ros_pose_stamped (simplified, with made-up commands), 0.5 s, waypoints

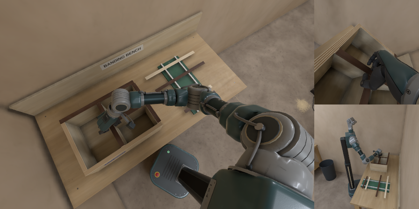R 500 -40 934, -2 1 -100, 45 89 0, 17, tips 17 25 106, 17 69 108, 7 44 71, -10 40 62, -22 39 57. Base. Camera 275 -32 1645, 12 -30 -95, -88 -48 4
pose: {position: {x: 0.4999, y: -0.0401, z: 0.9339}, orientation: {x: -0.233, y: -0.972, z: -0.002, w: 0.009}}
gripper: {position: 0.0166}
thumb: {thumb_x: 0.0165, thumb_y: 0.0250, thumb_z: 0.1063}
index: {index_x: 0.0169, index_y: 0.0694, index_z: 0.1080}
middle: {middle_x: 0.0066, middle_y: 0.0436, middle_z: 0.0711}
ring: {ring_x: -0.0101, ring_y: 0.0396, ring_z: 0.0624}
little: {little_x: -0.0217, little_y: 0.0391, little_z: 0.0566}
base: {forward: 0.0000, left: 0.0000, turn_left: 0.000}

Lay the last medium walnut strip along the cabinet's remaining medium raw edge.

pose: {position: {x: 0.5001, y: -0.0459, z: 0.9572}, orientation: {x: -0.233, y: -0.973, z: -0.003, w: 0.006}}
gripper: {position: 0.0171}
thumb: {thumb_x: 0.0164, thumb_y: 0.0249, thumb_z: 0.1063}
index: {index_x: 0.0168, index_y: 0.0696, index_z: 0.1080}
middle: {middle_x: 0.0066, middle_y: 0.0436, middle_z: 0.0741}
ring: {ring_x: -0.0100, ring_y: 0.0396, ring_z: 0.0658}
little: {little_x: -0.0206, little_y: 0.0388, little_z: 0.0590}
base: {forward: -0.0001, left: -0.0001, turn_left: 0.000}
